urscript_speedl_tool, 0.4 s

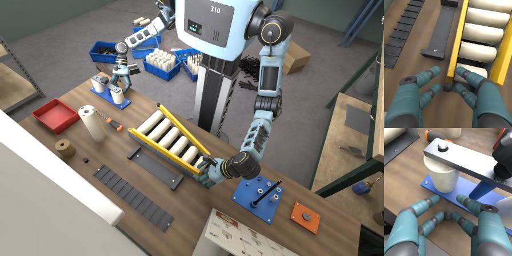R -342 766 813, -4 75 -66, -100 0 6, 30, tips 19 -23 131, 19 23 131, -19 14 130, -19 -15 130. L 86 716 312, -54 82 21, 37 0 93, 26, tips 19 21 131, 19 -21 131, -19 -22 131, -19 21 131. Base. Camera 1555, 6 80 60, 100 -7 0

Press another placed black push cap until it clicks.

speedl(in_tool([0.000, 0.000, 0.000, 0.00, 0.00, 0.00]), a=5) # right
rq_move(187) # right
set_thumb([0.000, 0.000, 0.000]) # right
set_index([0.000, 0.000, 0.000]) # right
set_middle([0.000, 0.000, 0.000]) # right
set_ring([0.000, 0.000, 0.000]) # right
speedl(in_tool([0.026, -0.027, -0.033, -0.02, -0.02, 0.02]), a=5) # left
rq_move(196) # left
set_thumb([0.000, 0.000, 0.000]) # left
set_index([0.000, 0.000, 0.000]) # left
set_middle([0.000, 0.000, 0.000]) # left
set_ring([0.000, 0.000, 0.000]) # left
set_base([0.000, 0.000, 0.000])
